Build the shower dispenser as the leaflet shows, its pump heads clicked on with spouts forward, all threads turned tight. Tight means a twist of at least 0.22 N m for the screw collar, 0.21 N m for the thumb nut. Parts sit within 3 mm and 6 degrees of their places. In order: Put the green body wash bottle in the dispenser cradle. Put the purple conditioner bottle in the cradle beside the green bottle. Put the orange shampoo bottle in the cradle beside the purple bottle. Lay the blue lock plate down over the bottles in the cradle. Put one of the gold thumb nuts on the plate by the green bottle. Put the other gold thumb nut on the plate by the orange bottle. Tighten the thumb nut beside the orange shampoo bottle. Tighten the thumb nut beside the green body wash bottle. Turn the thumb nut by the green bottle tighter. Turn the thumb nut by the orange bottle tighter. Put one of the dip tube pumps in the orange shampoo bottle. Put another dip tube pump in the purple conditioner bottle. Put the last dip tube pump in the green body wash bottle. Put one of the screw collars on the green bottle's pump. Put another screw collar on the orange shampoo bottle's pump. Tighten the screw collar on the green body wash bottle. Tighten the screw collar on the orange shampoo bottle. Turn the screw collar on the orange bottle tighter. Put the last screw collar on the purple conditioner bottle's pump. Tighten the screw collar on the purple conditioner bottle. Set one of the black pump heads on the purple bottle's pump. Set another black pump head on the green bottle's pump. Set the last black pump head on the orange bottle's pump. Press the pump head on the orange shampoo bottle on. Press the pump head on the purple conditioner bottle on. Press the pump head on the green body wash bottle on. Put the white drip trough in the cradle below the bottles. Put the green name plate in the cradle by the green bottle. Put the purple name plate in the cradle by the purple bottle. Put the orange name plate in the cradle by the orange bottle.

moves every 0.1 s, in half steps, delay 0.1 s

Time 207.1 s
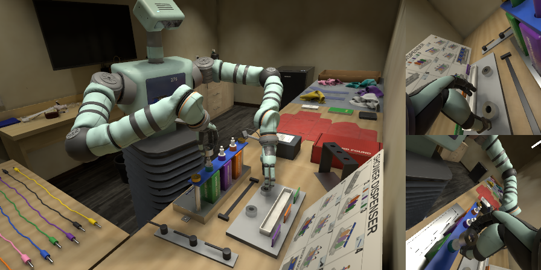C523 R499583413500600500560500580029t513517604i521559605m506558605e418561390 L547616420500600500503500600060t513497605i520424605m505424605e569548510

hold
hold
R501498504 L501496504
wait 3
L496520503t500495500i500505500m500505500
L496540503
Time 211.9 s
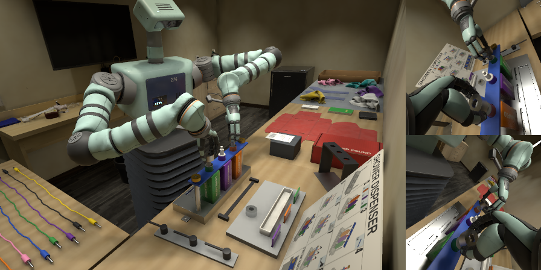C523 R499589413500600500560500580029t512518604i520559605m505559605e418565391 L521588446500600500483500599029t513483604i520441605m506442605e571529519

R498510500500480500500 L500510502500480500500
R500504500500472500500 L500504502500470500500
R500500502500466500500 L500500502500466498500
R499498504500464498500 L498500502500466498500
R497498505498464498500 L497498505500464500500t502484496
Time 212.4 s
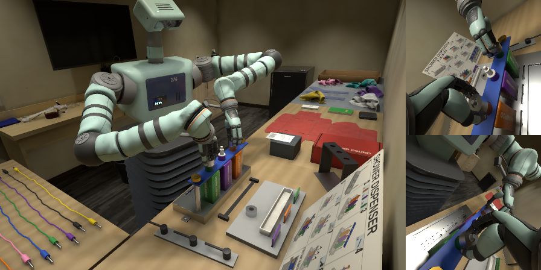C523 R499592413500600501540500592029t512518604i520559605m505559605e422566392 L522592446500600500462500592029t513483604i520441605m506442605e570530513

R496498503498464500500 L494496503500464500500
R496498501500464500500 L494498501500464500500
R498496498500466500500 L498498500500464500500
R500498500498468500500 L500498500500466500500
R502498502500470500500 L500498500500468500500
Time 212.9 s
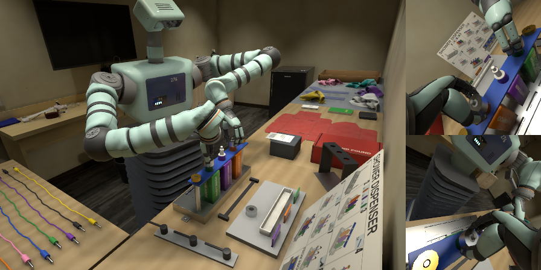C523 R499592413500600500504500600029t512518604i520559605m505559605e431562393 L521592446500600500430500572029t513483604i520441605m506441605e564525502

R500500502500474500500 L500500502500474500500
R499500504498480500500 L499500504500482500500
R499500504498490500500 L496500503500490500500
L498498502
R498496500500500500500
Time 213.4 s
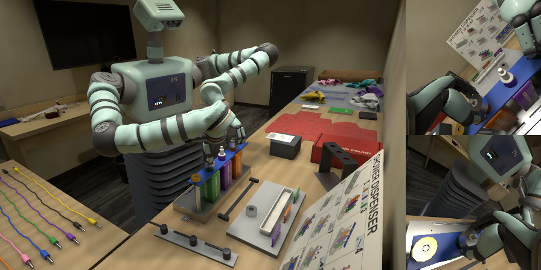C523 R499593413500600500486500599029t512518604i520559605m505559605e434560394 L522593446500600500419500558029t513483604i520441605m506441605e561523497

hold
R498498502
Rt501519495i499490498m500491497 L498498502t502481495i498510498m499509497
R498502502t502523493i499488497m500489496 L498502502t502477493i498512497m499511496
R498508502t502524493 L498508502t502476493
R498512502t502525493i499487497m500488496 L498510502t502475493i499514496m500512496
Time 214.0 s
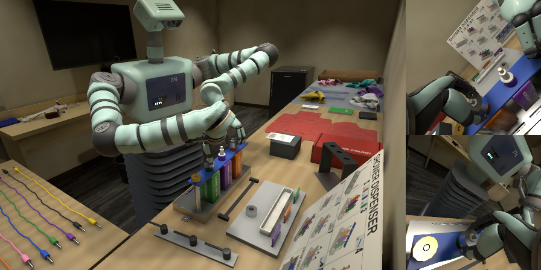C523 R499594413500600500486500599028t512518604i520559605m505558605e434561394 L522593446500600500419500558028t513483604i520441605m505442605e561523497

R498510502 L498512502
R500504500500508500500 L498512502502508500500
R500502500500518500500 L498510500502518500500
R500502500500534500500e478524500 L498510500502534502500
R500500500500550500500 L498508502502550502500
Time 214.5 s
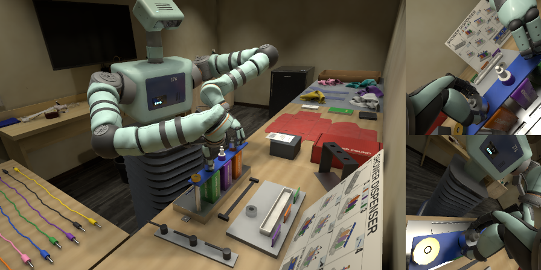C523 R499595414500600500492500600028t511518604i521558605m505558605e433562394 L522594446501600499422501563028t513483604i521443605m505443604e562525498

R498502500500572500500t505525492 L500504502500572502500
R498502502500592500500 L498498502498592500500e542532592
R498500500500600500500 L498498502498600500500
R498502500500600500500e435526502 L498498500500600500500
R498502500500598500500 L498498500500598500500
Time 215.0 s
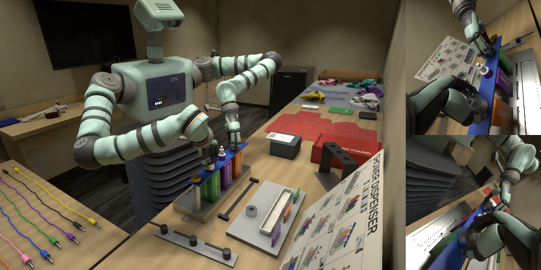C523 R499595413499600500560501580028t512518604i521559605m505558605e417569393 L521595446500600501483499599028t514482604i521442605m505442605e572533517

R498500500500596498500 L498500500498598502500
R496500501500594498500 L498498500498594502500
R496500501502594500500e490504502 L500498500498590500500
R498500502500594500500 L500498498498592500500
R498500502500598500500 L496498499498598502500
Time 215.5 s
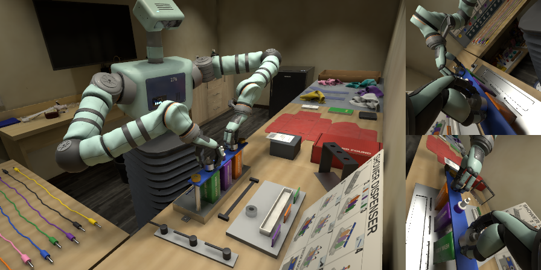C523 R499595413499600500600501502028t512518604i521559605m505558605e408571393 L522595446501600500567499574028t514482604i521442605m505442605e573531523

R498500502500600500500 L496498501500602502500
R498500502500600500500e570488503 L496496503500602502500
R496500503498602500500 L496496503500600502500
R499500504498598500500 L496496501500598500500
R499498504498568500500e564430496 L496496501500570500500
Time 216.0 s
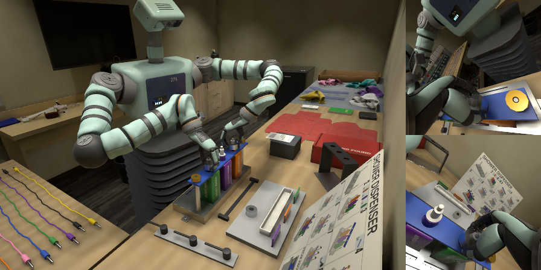C523 R499596413500600501560501420028t512518604i521559605m505558605e423566392 L521595446499600500599500488028t514482604i521442605m505442605e568541508

R498498502498530500500t505525492i498487496 L496496501500530500500
hold
hold
R498496502500494500500t504523493m500489496 L498496502500494500500t500478493i497512497m500510496
R498496502500484500500t502511498i499494499m500495499 L498494502502482500500t500490498i499505499m500505499
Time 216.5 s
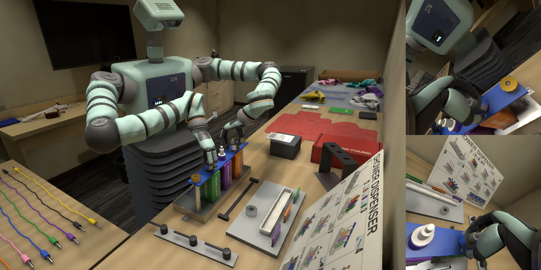C523 R499595413500600500532500405028t513518604i521559605m505558605e431557392 L521595446499600499591500458028t514483604i521442605m505442605e565541501

R499496504500452500500t499500500i500501500m500501500 L498494502502452500500t500501500i501500500m500499500
R497496505502420500500t499499500 L498494502500422500500i500499500
R496498503500408500500t499499500i500501500m500502500 L499496504500408500500t501501500i500498500m500499500e529486570
R498498502498404498500t499498500i500501500m500502500 L501496504500406500500t501501500i499498500m500498500
R498496502500404498500t499496500i500503500m500504500 L500496502498406500500t501503500i500496500m500496500
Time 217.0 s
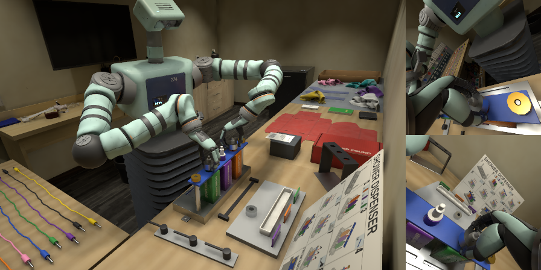C523 R499595413499600500581501442033t513516605i521561606m505561606e414570393 L521595446500600500598500519033t514485605i522440606m505440606e571538516

R498496500500406498500t500495500i500506500m500506500 L500498502498406500500t500505500i499494500m500493499
R498498500500410498500t500497500m500505500e474506503 L500498502498410502500t499503500
R498498500500412500500i499502500m500502500 L498498500500412502500t499501500m500497500
R500498500500412500500 L496498503502412500500t499499500i499499500
R500496500500410500500t500501500 L498496500500412500500
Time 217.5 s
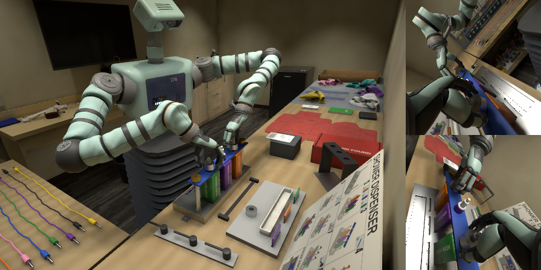C523 R499595414500600500599500517042t512512605i520567606m505567606e408571393 L521595446500600500555500583043t513489605i521434606m505433605e573529524

R498496500500408500500e543500502 L500496498498408500500
R500498502500406498500 L500496500498404500500
R500498502500404498500 L500496500498404498500
R498496502500406500500 L498496498500404498500
R496496503500406500500 L498496500500404500500
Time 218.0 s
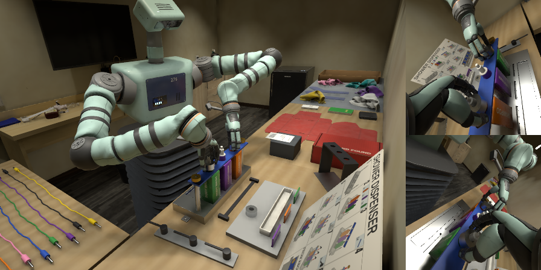C523 R499595413500600500549500587041t512513605i520566606m505566606e420569393 L521595446499600500471500596042t513488605i520434606m505434606e570529514

R498496502498406500500 L498496500500406498500e446456408
R498496502498436500500 L498498502502434498500
R498496502500474500500 L498496502502472498500
hold
hold
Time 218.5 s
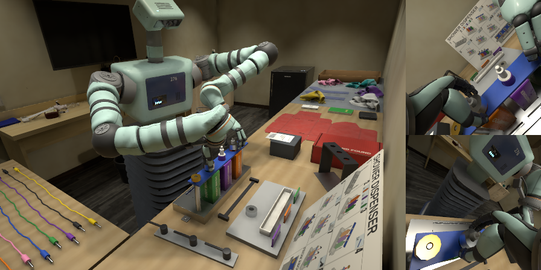C523 R499595413500600501485499599041t512513605i520566606m505566606e434561394 L521595446499600499418500557042t513488605i520434606m505434606e560522496

R498498502498504500500t500501500i500499500m500498500 L500498502500502500500t500499500i500501500m500502500
Rt500505500i500495500m500494500 L498498500500504500500t500495500i500505500m500505500
R498496502500506500500 L498498500500506500500m500505500
R498496502500512500500t500505500i500494500m500494500 L498498502500510500500t500495500i500506500m500505500
R498498502500522500500t500505500i500494500m500494500 L499496504500522500500t500496500i500506500m500506500
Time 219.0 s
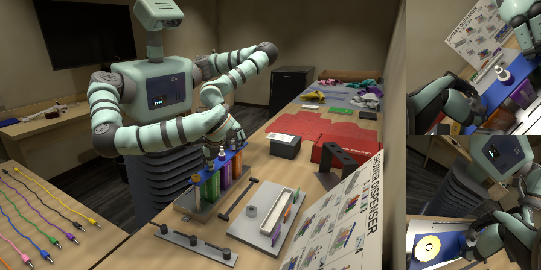C523 R499595413500600500488500599034t512516605i520563606m505562606e433561394 L521595446500600500420500560035t513485605i520437606m505437606e560522497

R498496502500536500500t500499500i500497500m500499500 L498496502500536500500t499500500i500506500m500501500
R498498502500564500500t501509498i500496499m500495498e454532494 L498498502500562500500t500495499i500503499m500503499
R498498502500590500500t503519495i499492498m500492496 L498498502500590500500t500485496i499506498m500506497
R498498502500600500500t504527492i499489497m500488495 L499498504500602500500t501476493i499509497m500511496
R498496500500602500500t504525493 L499498504498602500500t501476493i498511497m500512496
